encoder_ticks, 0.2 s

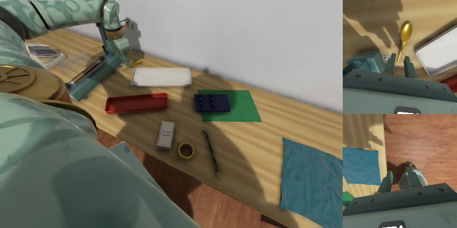R joints 136 96 -89 130 -130 140 -143, 402 -416 175, -1 0 -100, -81 -58 0, 40. L joints 95 94 -78 92 -119 99 -35, 460 594 39, -1 -1 -100, -4 -100 1, 24. Torso joints 72. Base. Camera 254 49 421, 36 37 -86, 72 -69 0
3598,3138,1040,3528,569,3636,425,40,3125,3117,1159,3091,697,3172,1651,24,72,0,0,2048

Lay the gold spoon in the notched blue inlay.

3598,3138,1040,3528,569,3636,425,40,3121,3116,1155,3090,701,3162,1653,24,72,0,0,2048
